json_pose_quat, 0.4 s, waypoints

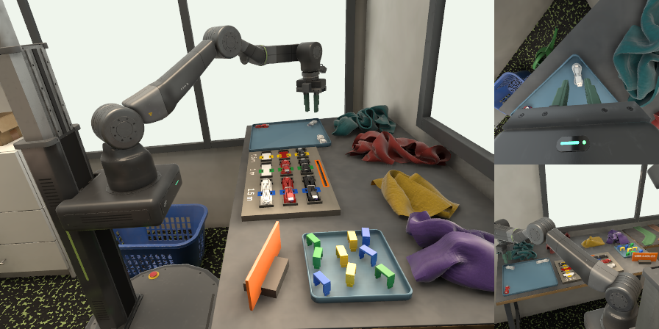R 663 455 70, 0 0 -100, 80 -60 0, 30. Base. Camera 510 -841 433, -10 90 -41, 99 6 -11
{"arm": {"position": [0.663, 0.455, 0.070], "rotation": [0.001, 0.893, 0.449, -0.001], "gripper": 0.030}, "base": [0.000, 0.000, 0.000]}

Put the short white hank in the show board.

{"arm": {"position": [0.662, 0.450, 0.029], "rotation": [0.002, 0.887, 0.462, 0.000]}}
